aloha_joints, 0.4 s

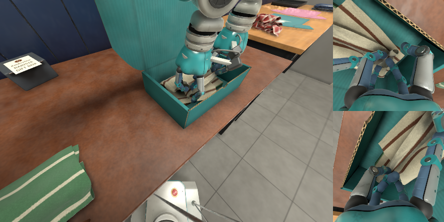R joints 61 39 -67 86 70 -82 29, 493 -174 68, 4 3 -100, 88 48 5, 1, tips 0 -1 119, 96 0 109, 0 13 123, 16 0 92. L joints 81 4 -88 69 -100 76 -73, 413 -61 59, 4 5 -100, -91 -41 -6, 61, tips 0 43 123, 13 0 123, 0 -32 123, 0 0 117. Torso joints 500. Base. Head 0 52. Camera 151 0 286, 61 0 -79, 0 -100 0
[1.415, 0.074, -1.537, 1.208, -1.754, 1.327, -1.280, 0.49, 0.000, 0.043, 0.123, 0.013, 0.000, 0.123, 0.000, -0.032, 0.123, 0.000, 0.000, 0.117, 1.064, 0.672, -1.164, 1.503, 1.217, -1.423, 0.499, 0.00, 0.000, -0.001, 0.119, 0.096, 0.000, 0.109, 0.000, 0.013, 0.123, 0.016, 0.000, 0.092, 0.500, 0.000, 0.000, 0.000, 0.001, 0.908]

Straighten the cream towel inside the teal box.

[1.369, 0.070, -1.529, 1.165, -1.733, 1.287, -1.345, 0.49, 0.000, 0.043, 0.123, 0.005, 0.000, 0.119, 0.000, -0.031, 0.123, 0.005, 0.000, 0.114, 1.051, 0.641, -1.181, 1.442, 1.212, -1.417, 0.473, 0.00, 0.000, 0.003, 0.116, 0.097, 0.000, 0.108, 0.000, 0.005, 0.119, 0.016, 0.000, 0.092, 0.500, 0.000, 0.000, 0.000, 0.001, 0.908]
